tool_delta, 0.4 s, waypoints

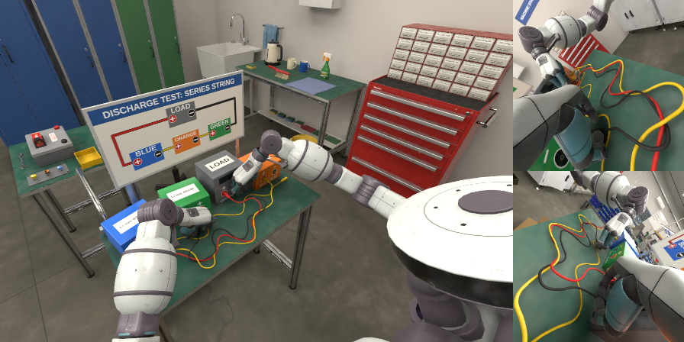R -58 727 811, -20 95 24, -77 0 -63, 0, tips 26 46 133, 29 69 136, 9 56 78. L -208 764 620, -14 96 26, -80 5 -60, 9, tips 24 -37 133, 26 -79 135, 9 -55 91. Base. Camera 1571, 1 61 79, 100 -1 0

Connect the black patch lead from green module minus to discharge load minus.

R500500499500500500500t500517490i502482489m500500500 L501501500501500504500t500500500i500499500m500500501 B500500500
